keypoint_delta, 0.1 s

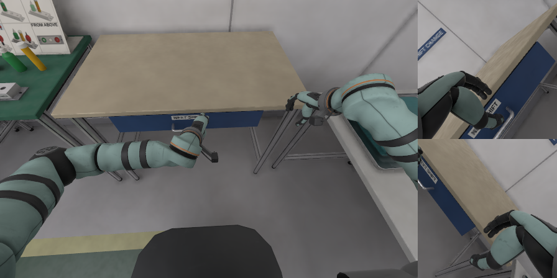R 266 389 348, -2 100 8, -23 -9 97, 45, tips 13 11 104, 17 68 105, 4 68 105. L -14 477 361, 9 90 43, -18 44 -88, 40, tips 13 -13 104, 18 -66 105, 3 -66 105. Base. Head -3 49. Camera 631, 0 83 55, 100 -1 0

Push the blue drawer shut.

R500500500501500496499499505t500500500i500500500m500500500 L499497498498503494500500503m500500500 B500500500 E500501
